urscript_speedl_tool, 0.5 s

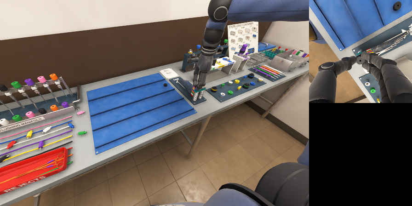R 245 416 572, 0 100 0, 12 0 99, 12, tips 0 -22 176, 15 11 177, -15 14 178. Base. Head -14 44. Camera 537, 0 70 71, 100 0 0

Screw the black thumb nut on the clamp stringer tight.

speedl(in_tool([0.000, 0.000, -0.013, 0.00, 0.01, -0.51]), a=5)
rq_move(223)
set_thumb([0.000, -0.027, 0.007])
set_index([0.000, 0.023, 0.006])
set_middle([0.000, 0.028, 0.008])
set_base([0.000, 0.000, 0.000])
set_head([0.00, 0.00])
